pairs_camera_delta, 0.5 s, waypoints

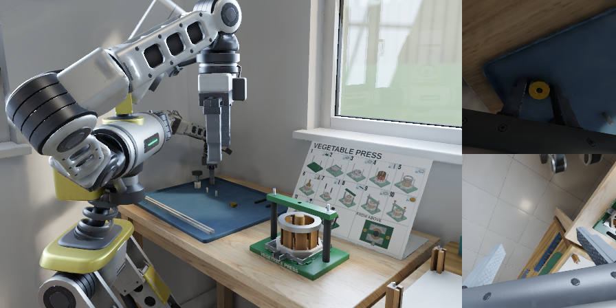R -19 -14 652, 2 97 22, 11 -22 97, 110. L -88 123 1784, 2 97 23, 9 22 -97, 38. Base. Camera 535, -2 -97 -22

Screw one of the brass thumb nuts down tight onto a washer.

R: position x=+0 y=+0 z=+0 | L: position x=+0 y=+2 z=+0 rotation rx=+0.0 ry=+0.1 rz=+0.0 grip=-38 | base forward=+0 left=+0 turn_left=+0.0
